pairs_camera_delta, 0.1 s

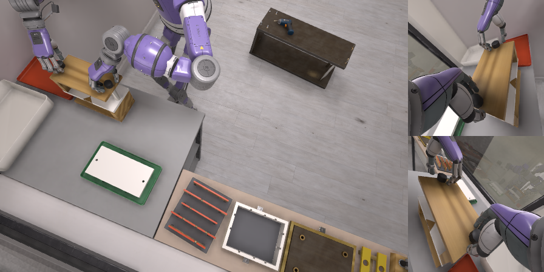R -581 -294 874, -3 34 94, 15 93 -33, 45, tips 15 18 124, 20 79 125, 4 77 126, -13 75 121. L -376 -210 848, -1 36 93, 93 -33 13, 45, tips 15 -16 124, 21 -76 125, 4 -76 125, -13 -74 122. Base. Camera 1721, 3 -35 -94

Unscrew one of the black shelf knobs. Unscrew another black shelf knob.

R: position x=+1 y=+2 z=-1 rotation rx=-1.1 ry=+10.0 rz=+25.9 grip=-1 thumb thumb_x=+0 thumb_y=+0 thumb_z=+0 index index_x=+1 index_y=-2 index_z=+0 middle middle_x=+0 middle_y=+0 middle_z=+0 ring ring_x=+0 ring_y=+1 ring_z=+0 | L: position x=+1 y=+1 z=+0 rotation rx=-0.4 ry=+9.4 rz=+26.0 grip=-1 thumb thumb_x=+0 thumb_y=+0 thumb_z=+0 index index_x=-1 index_y=+1 index_z=+0 middle middle_x=+0 middle_y=-1 middle_z=+0 ring ring_x=+0 ring_y=-2 ring_z=+0 | base forward=+0 left=+0 turn_left=+0.0
